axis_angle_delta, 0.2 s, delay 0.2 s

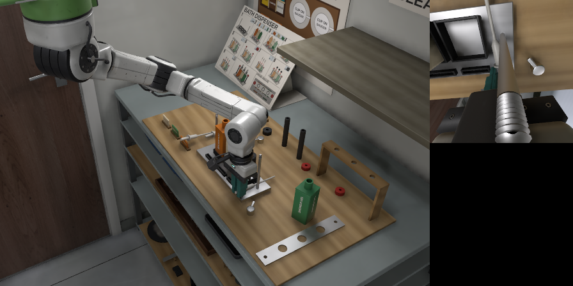R 704 -159 40, 0 0 -100, 8 -100 0, 14. Base. Camera 154 -934 950, 41 68 -61, 86 -51 0

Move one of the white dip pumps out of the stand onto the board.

position: 0.0 0.0 0.0; rotation: -0.06 -0.57 0.82 0.1; gripper: 0.0
base: 0.0 0.0 0.0
